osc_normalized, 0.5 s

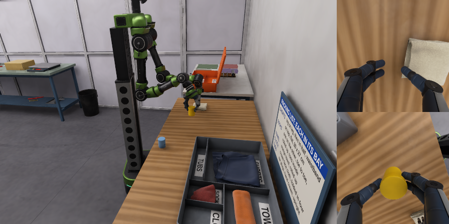R 408 -338 193, 0 0 -100, -80 60 0, 39, tips 0 -29 145, 12 26 146, -12 29 146. L 500 10 87, -3 -13 -99, 25 96 -13, 34, tips 0 26 145, 12 -25 146, -12 -25 146. Base. Camera 280 -1772 849, -3 91 -42, 100 1 -5

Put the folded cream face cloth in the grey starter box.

[0.000, 0.000, 0.000, 0.000, 0.000, 0.000, 0.62, 0.000, 0.000, 0.000, 0.000, 0.000, 0.000, 0.000, 0.000, 0.000, 0.023, 0.089, 0.081, 0.036, -0.007, 0.001, 0.45, 0.000, 0.000, 0.000, 0.000, 0.000, 0.000, 0.000, 0.000, 0.000, 0.000, 0.000, 0.000]
